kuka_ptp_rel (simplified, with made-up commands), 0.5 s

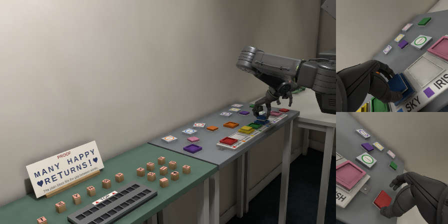R joints 74 90 -95 128 43 -51 63, 429 -358 51, 0 1 -100, 99 -11 0, 52, tips 13 7 105, 20 71 105, 5 71 105, -9 34 55, -18 33 50. L joints 101 -1 -118 107 55 -74 119, 435 -89 50, -1 0 -100, -100 1 1, 37, tips 13 -14 105, 20 -63 105, 5 -64 105, -8 -36 47, -19 -35 42. Torso joints 709. Base. Camera -230 1364 555, 64 -71 -29, -75 -66 -5

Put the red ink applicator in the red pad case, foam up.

R: PTP_REL {A1 -0.23, A2 -0.15, A3 0.07, A4 -0.03, A5 -0.43, A6 -0.52, A7 0.61}
R: GRIP(52.2)
L: PTP_REL {A1 -0.10, A2 -0.19, A3 0.02, A4 0.02, A5 -0.38, A6 -0.39, A7 0.31}
L: GRIP(21.9)
